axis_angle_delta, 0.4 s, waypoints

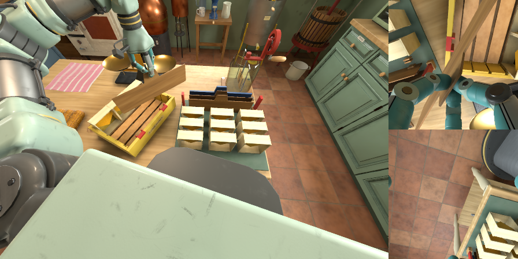R 290 -460 1137, 0 0 -100, 0 100 0, 142, tips 0 -82 147, 71 41 147, -71 41 147. L 458 327 1083, -1 -3 -100, -42 91 -2, 0, tips 0 6 146, 9 -6 147, -6 -3 146. Base. Head 18 59. Camera 88 20 1401, 48 16 -86, 31 -95 0

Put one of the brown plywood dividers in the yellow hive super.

right position: 0.0 0.1 0.0; thumb: 0.0 0.0 0.0; middle: 0.0 0.0 0.0
left position: -5.5 16.3 -1.6; rotation: -0.03 0.04 1.00 22.9; gripper: 0.6; thumb: 0.0 -1.4 -0.8; index: -1.9 1.1 -1.3; middle: 1.7 0.9 -1.2
base: 0.0 0.0 0.0
